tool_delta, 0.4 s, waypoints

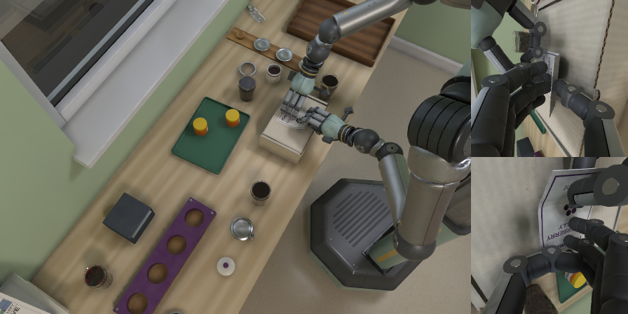R 199 1202 737, -28 86 -43, -41 -51 -76, 0, tips 0 22 110, 23 31 146, 0 25 147, -23 25 147. L 247 1172 677, -65 47 60, 41 88 -24, 0, tips 0 14 146, 23 -11 146, 0 -4 143, -23 -11 147. Base. Camera 1288, 0 91 42, 100 0 0

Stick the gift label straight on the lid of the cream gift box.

R501497504502500500500t500500499i500497500m500498499r500498500 L501502494500500500513t500505499i500495500m500491502r500495500 B500500500
